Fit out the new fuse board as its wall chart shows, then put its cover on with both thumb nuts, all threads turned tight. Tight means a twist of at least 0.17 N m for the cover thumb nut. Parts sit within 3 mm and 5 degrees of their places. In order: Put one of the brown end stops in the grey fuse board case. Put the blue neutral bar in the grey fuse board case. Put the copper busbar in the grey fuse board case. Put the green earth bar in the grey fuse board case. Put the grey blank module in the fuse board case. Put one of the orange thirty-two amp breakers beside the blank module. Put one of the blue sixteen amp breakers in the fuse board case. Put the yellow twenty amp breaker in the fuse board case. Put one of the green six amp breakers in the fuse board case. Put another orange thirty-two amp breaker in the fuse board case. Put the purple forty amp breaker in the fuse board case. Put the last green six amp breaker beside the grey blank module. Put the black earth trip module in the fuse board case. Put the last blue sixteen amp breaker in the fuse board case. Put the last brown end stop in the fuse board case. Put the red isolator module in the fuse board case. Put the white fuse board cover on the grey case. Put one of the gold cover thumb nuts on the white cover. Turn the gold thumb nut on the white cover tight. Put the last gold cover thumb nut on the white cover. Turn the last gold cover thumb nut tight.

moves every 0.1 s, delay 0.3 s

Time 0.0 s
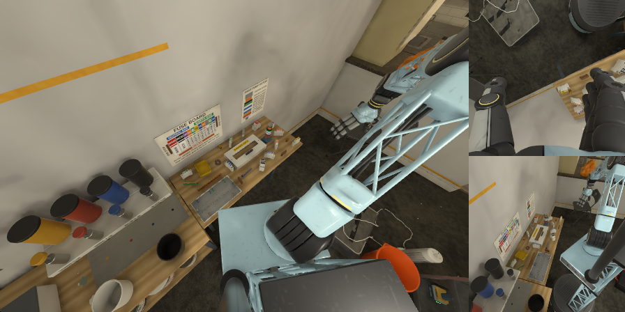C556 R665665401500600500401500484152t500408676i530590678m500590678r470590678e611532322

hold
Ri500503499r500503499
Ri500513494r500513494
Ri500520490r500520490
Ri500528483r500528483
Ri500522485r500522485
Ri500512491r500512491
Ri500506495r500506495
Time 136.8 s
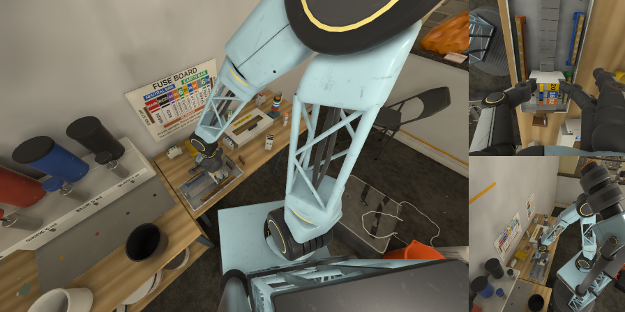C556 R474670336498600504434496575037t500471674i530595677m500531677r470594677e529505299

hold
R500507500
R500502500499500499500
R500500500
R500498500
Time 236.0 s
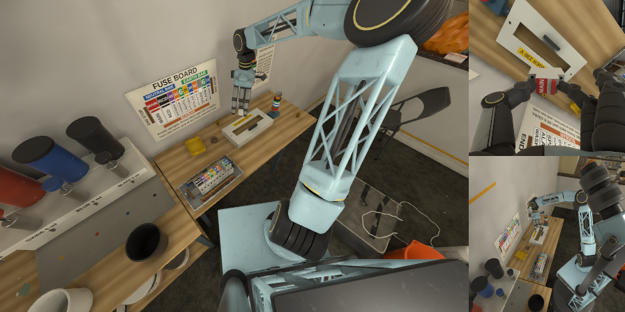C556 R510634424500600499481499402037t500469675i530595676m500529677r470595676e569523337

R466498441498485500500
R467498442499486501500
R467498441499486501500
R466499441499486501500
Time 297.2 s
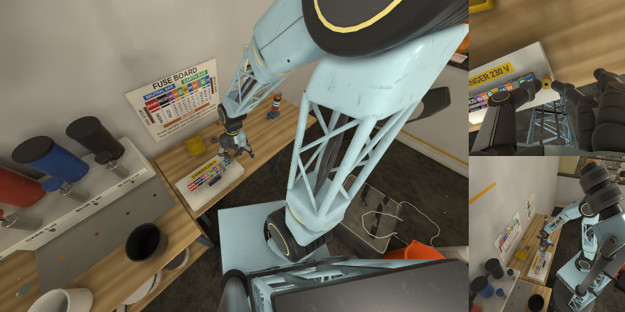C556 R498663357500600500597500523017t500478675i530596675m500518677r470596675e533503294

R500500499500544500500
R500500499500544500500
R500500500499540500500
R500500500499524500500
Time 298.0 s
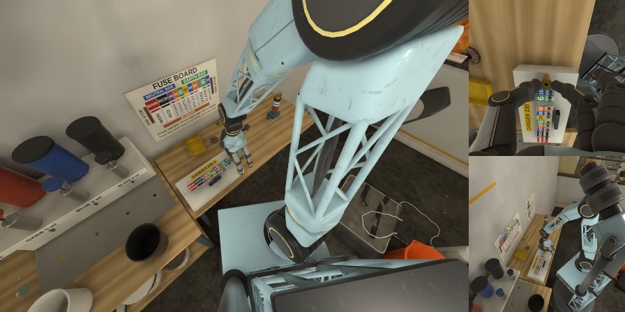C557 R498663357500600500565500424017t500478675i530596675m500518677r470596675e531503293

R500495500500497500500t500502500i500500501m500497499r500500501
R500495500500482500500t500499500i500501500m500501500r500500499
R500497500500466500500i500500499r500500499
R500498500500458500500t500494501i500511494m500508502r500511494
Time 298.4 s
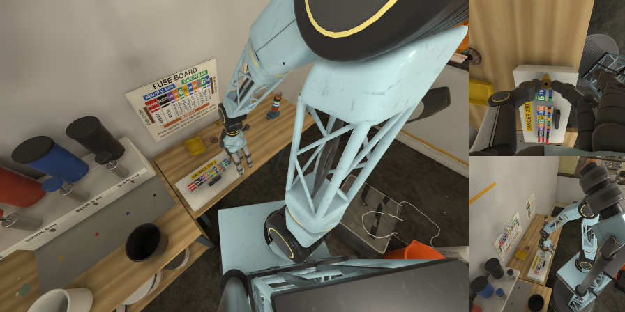C557 R498662357500600500565501424014t500479675i530595676m500516677r470595676e531503292

R500498500500457500500t500493501i500519489m500509501r500516492
R500499501500456500500i500520488r500521488
R500500501500456500500i500514490
R500500500500456500500i500510492r500512492
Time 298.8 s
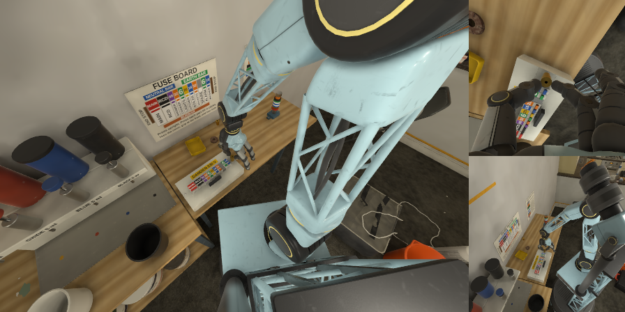C556 R498661357500600500593501462020t500476675i530601673m500520678r470601673e532503292

R500500500500457500500i500507495r500509493
R500500500500457500500i500506496
R500500500500456500500
R500500500500456500500i500501499
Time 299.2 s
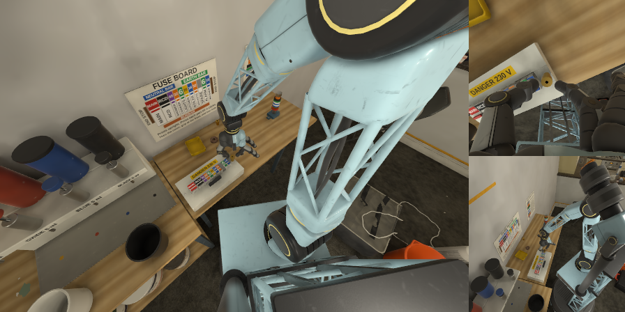C556 R498661357500600500597500525030t500472676i530620661m500526678r470620661e533503292

R500500500500457500500r500501499
R500500500500457500500i500500499
R500500500500457500500i500504497
R500500500500457501500
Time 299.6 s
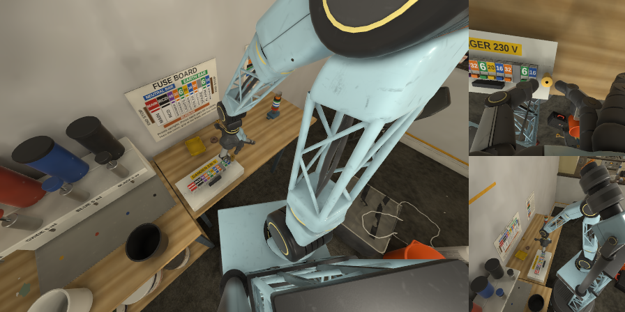C556 R498661357500600500564500577031t500472676i530623658m500526678r470624658e534503293

R500500500500457501500i500504496
R500500500500456500500i500501499e506500504
R500500500500456500500
R500500501500457500500
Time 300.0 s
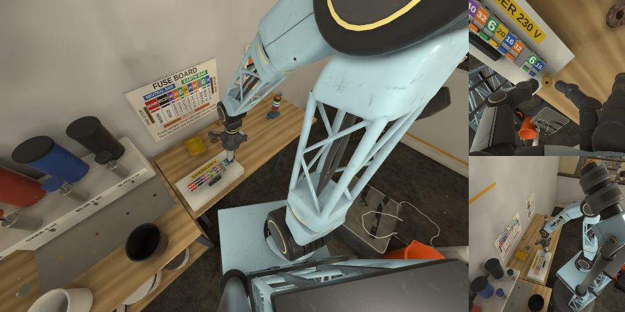C556 R498661357500600500507500600031t500472676i530624657m500526678r470625657e535503293

R499500500500457500500
R499499499500456500500
R500500500500456500500
R501500500500457500500
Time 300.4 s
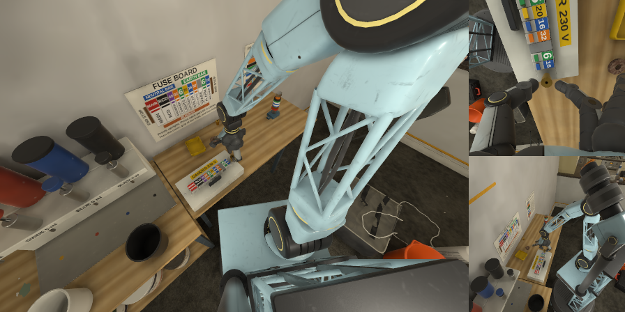C556 R497661357500600500446500584031t500472676i530625657m500526678r470625657e537503295

R500500500500457500500
R500499499500457500500
R500500499500457500500
R500500500500456500500
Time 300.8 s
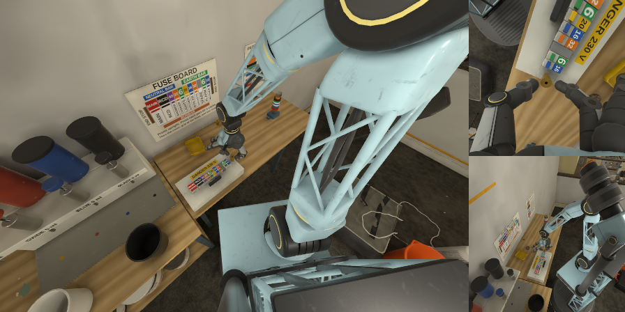C556 R497661357500600500407500536031t500472676i530625657m500526678r470625657e538503296

R500500500500456500500
R500500500500456500500
R500500500500456500500
R501500500500456500500
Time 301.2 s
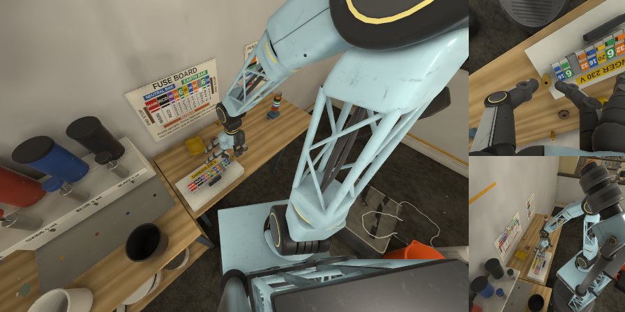C557 R497661357500600500403500474031t500472676i530625657m500526678r470625657e540503296

R501499499500455500500
R500500499500454500500
R500501500500455500500
R500503501500455500500
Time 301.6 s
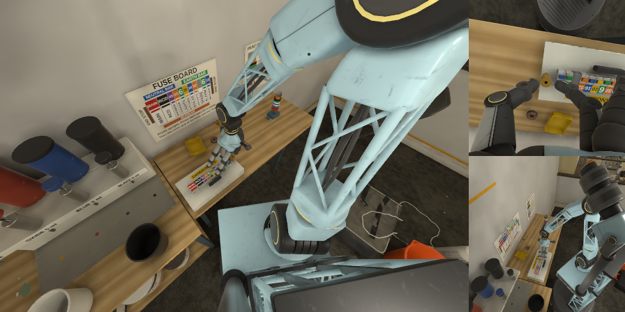C556 R497661356500600500438500422031t500472676i530625657m500526678r470625657e541503297

R500503500500461501500
R500502500500478501500
hold
hold
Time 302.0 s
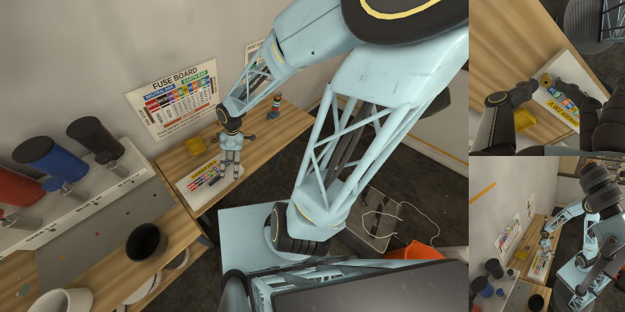C556 R497662357500600500498500400031t500472676i530625657m500526678r470625657e543504299

R501502500t500501500m500499500
R501504500t500504500m500496500
R501504500t500505500m500495500
Rm500495500
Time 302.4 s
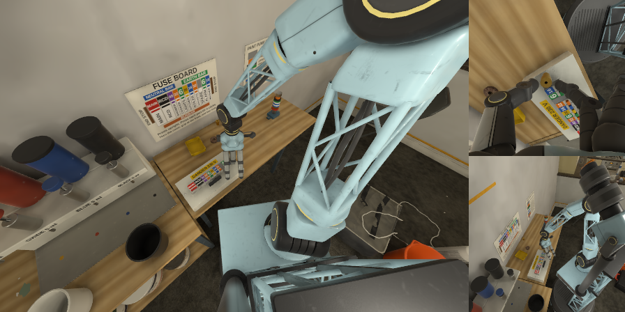C556 R497662357499600500510500401031t500472676i530625657m500526678r470625657e544504299

R500500500500502500500t500505500m500495500
R500500500500507500500t500499500m500495500
R500500500500522500500t500499500m500495500
R500500499500536500500t500503499i500499501m500497499r500499501
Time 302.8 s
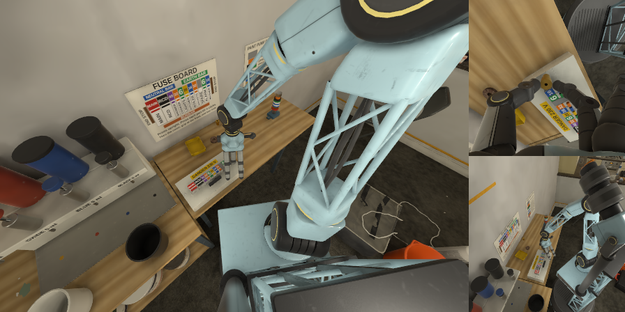C556 R498663357499600500510500400022t500476676i530625657m500521678r470625657e544504301

R499500500500544500500t500508498i500495504m500492497r500495504
R499500501499546500500t500512496i500493506m500487494r500493506
R500500500499546500500i500493506m500487494r500493506
R500500500500545500500i500492506m500486494r500492506
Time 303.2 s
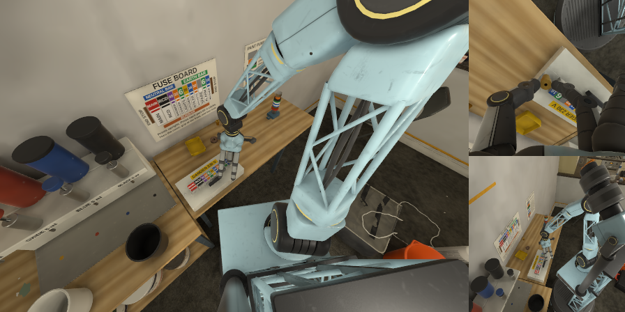C556 R497663356499600501474500404020t500475676i530624657m500519678r470624657e543504300

R499500500500545499500t500510497i500492506r500492506
R500500500500546500500i500492506m500486495r500492506
R500500500500546500500i500492505r500492505
R500499500500546500500i500492505r500492505
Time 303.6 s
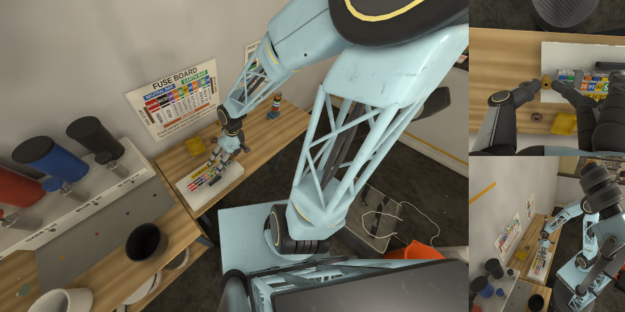C556 R497663357500600501420500440018t500477676i530615665m500518678r470615665e541504299

R500500500499546500500i500492505r500493504
R500500500499546500500i500492504r500493504
R500500500500545500500
R500500500500544500500
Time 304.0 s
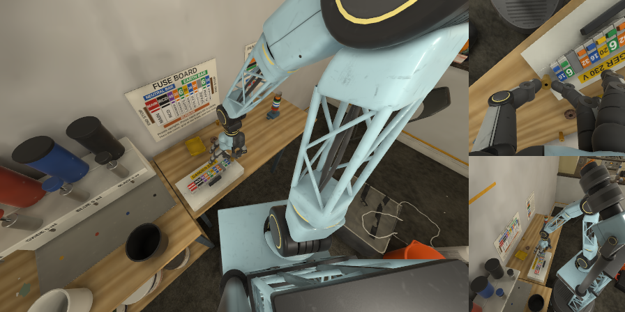C556 R497663357500600500400500502017t500478676i530606671m500518678r470606671e538504298

R500500500500544500500i500496502r500497501
R500500500500544500500
R500500500500544500500i500496502r500497501
R501500499500544500500r500496501
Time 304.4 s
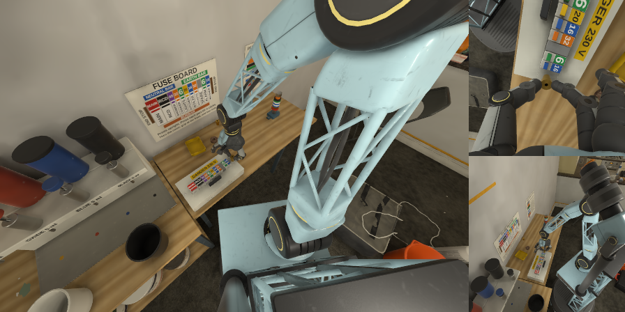C556 R497663357500600500422500562017t500478676i530599675m500519678r470600674e537504297

R501500500500544500500
R500500499500543500500
R500500499500543500500
R501500499500544500500
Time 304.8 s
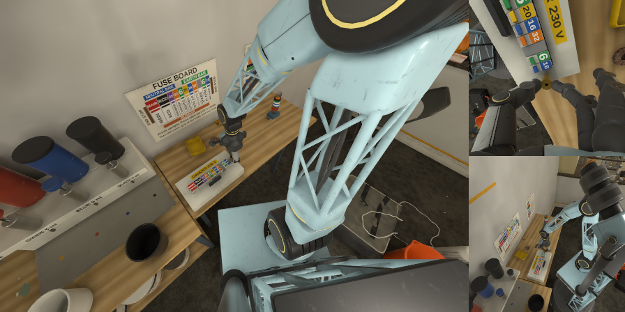C557 R497663357500600500474500597017t500478676i530595676m500519678r470595676e535504296

R500500499500544500500
R500500499500543500500
R501500499500543500500
R501499499500544500500
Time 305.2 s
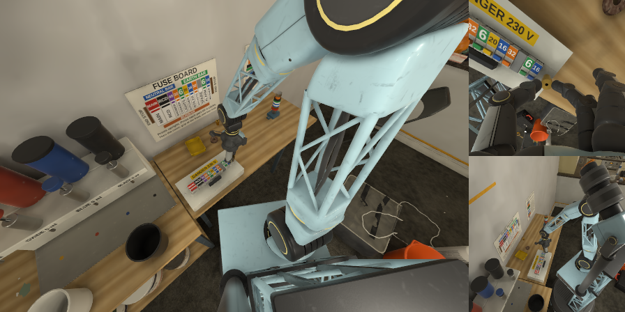C556 R498663357500600500536500593017t500478676i530595677m500519678r470594676e534503295

R500499499499544500500
R500500499499544500500
R500500499500544500500
R500500499500543499500
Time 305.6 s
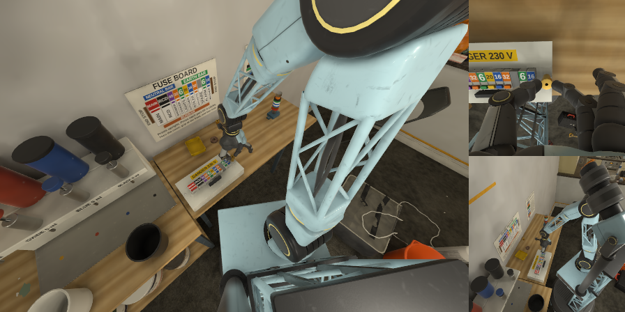C556 R498663357500600501584500554017t500479676i530595677m500519678r470594676e533503294

R500500499500543499500t500508497m500484494
R500500499500544500500
R500500499500544500500
R500500499500540500500
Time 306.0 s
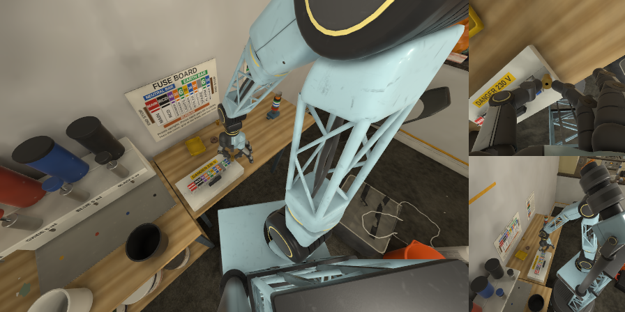C556 R498663357500600500600500494017t500479675i530595677m500519678r470594676e531503293

R500500499500524500500
R500500499500509500500
hold
hold
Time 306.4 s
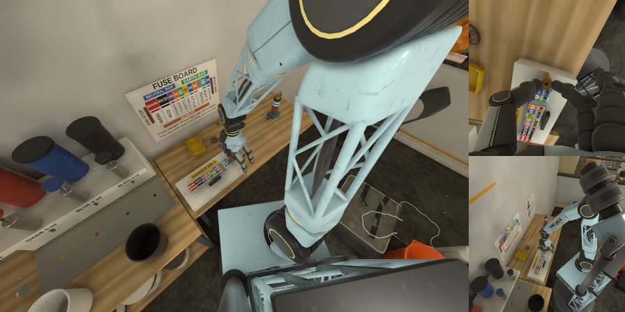C557 R498663357500600500580501440017t500479676i530595677m500518678r470594676e530503292

R500497500t500506498m500490496
R500495500500496500500t500502499m500497499
R500494500500481500500t500499500m500501500
R500496500500466500500m500504501
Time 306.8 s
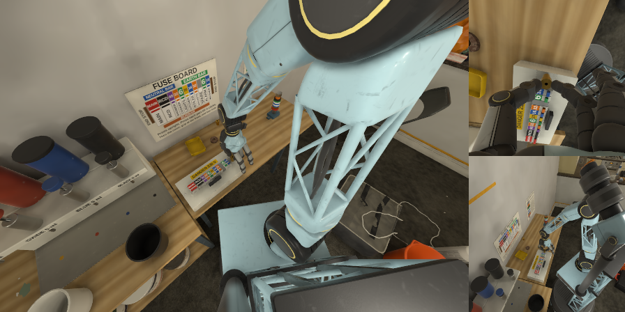C556 R498663357500600500578501437016t500478676i530595677m500518678r470594676e530503292

R501498501500458500500t500494501i500511494m500507501r500511495
R501499500500456500500t500492501i500517491m500509501r500520489
R500500500500456500500t500494500i500520488r500517490
R499500500500456500500t500496500i500516489r500516490
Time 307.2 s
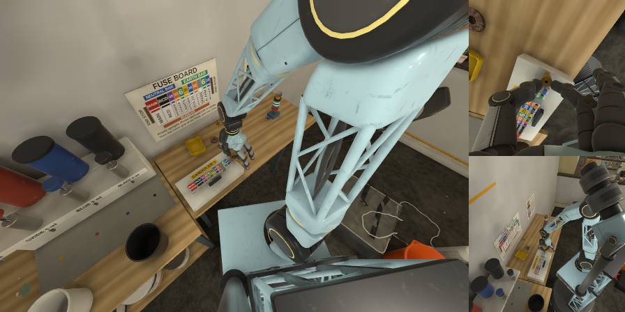C556 R498661357500600500594500465016t500479675i530595676m500518677r470594676e531503291

R500500501500456500500i500513490r500511492
R500500501500456500500i500510492r500510492
R500500500500456500500
R500500500500456500500r500505496
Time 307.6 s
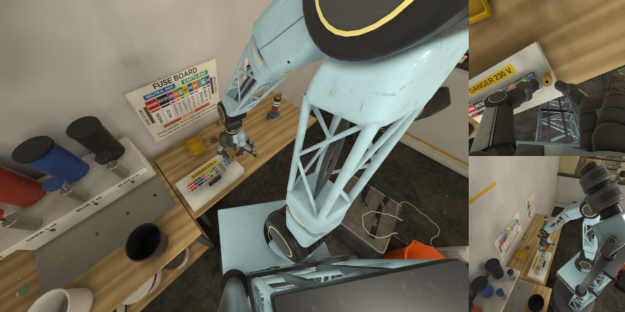C556 R498661357500600500596500528030t500472676i530616664m500526678r470617663e532503292

R500500500500456500500
R500500500500457500500r500505496
R500500500500457500500r500504496
R500500500500456500500
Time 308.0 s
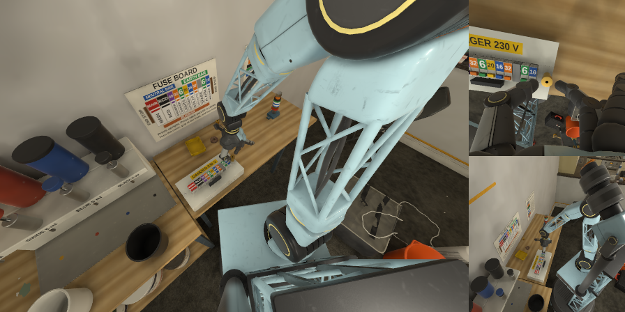C556 R498661357500600500560500580031t500472676i530624658m500526678r470620661e533503292

R500500500500456500500
R499500500500456500500
R500500500500457500500
R500500500500457500500
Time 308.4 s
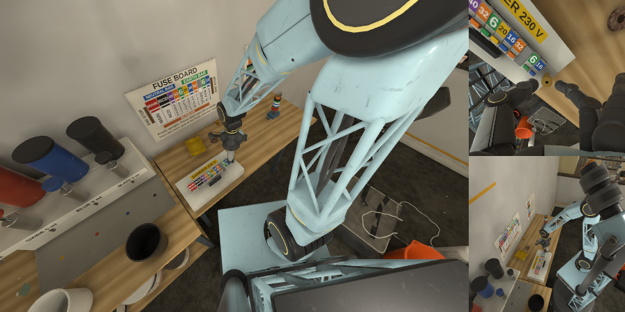C556 R497661357500600501502499600031t500472676i530624657m500526678r470624657e534503293

R500500500500456500500
R500499500500456500500
R500500500500456500500
R500500499499457500500
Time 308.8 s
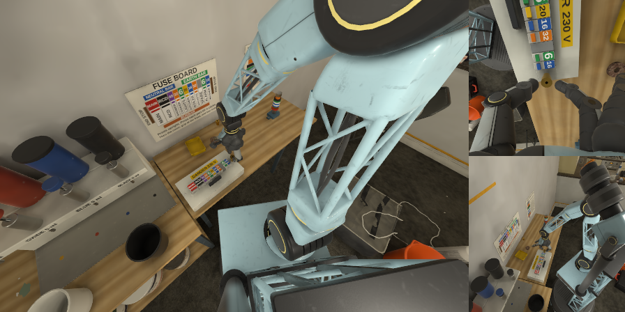C556 R497661357500600501442500582031t500472676i530624657m500526678r470625657e535503294

R500500499499457500500
R500500500500456500500
R500500500500456500500
R500500500500456500500
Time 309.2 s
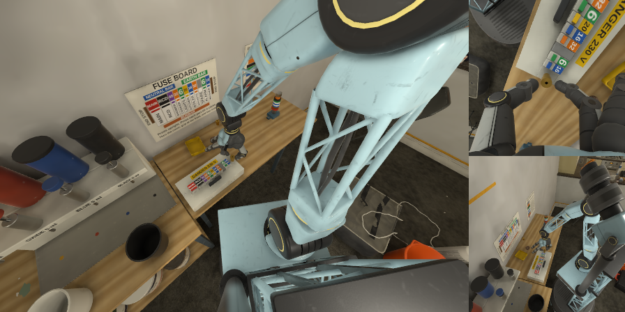C556 R497661357500600500405500532031t500472676i530624657m500526678r470625656e537503294

R500500500500456501500
R500500500500457501500
R500499500500457500500
R500499500500456500500
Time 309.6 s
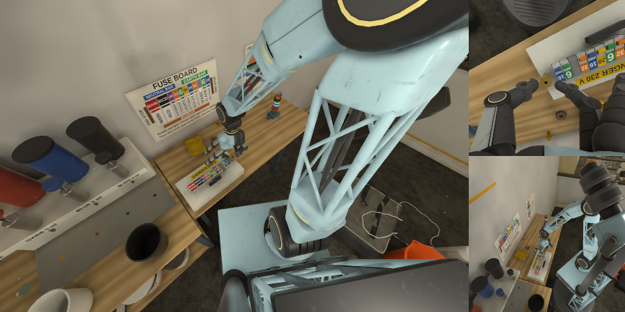C556 R497661357500600500405500469031t500472676i530624657m500526678r470625656e538503295

R501500500500456500500
R501500500500456500500
R500502500501456500500
R500503500501455500500
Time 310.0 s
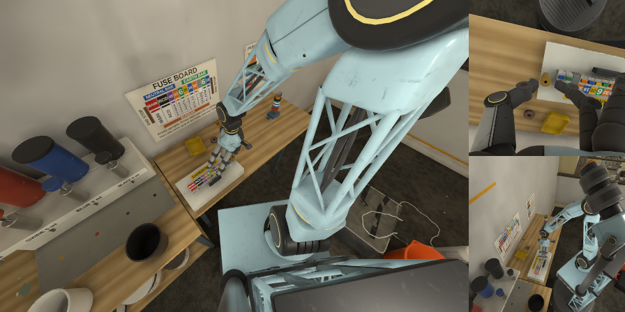C556 R497661357500600500442500419031t500472676i530624657m500526678r470625656e539503296

R501503499500466500500
R500501500500484500500
R500500500
R500500500500500500500
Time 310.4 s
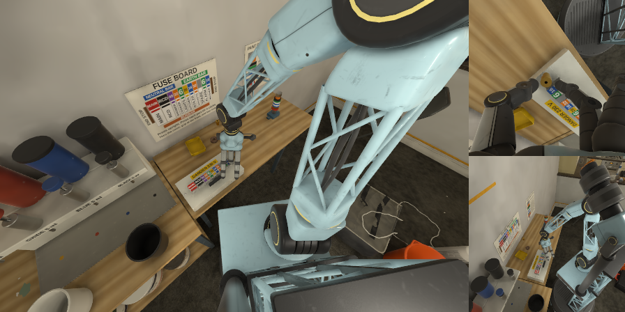C556 R497662357500600501501501400031t500472676i530624657m500526678r470625656e541503297

hold
R500500500m500499500
R500501499t500503500m500495500
R500504499t500504500m500494500
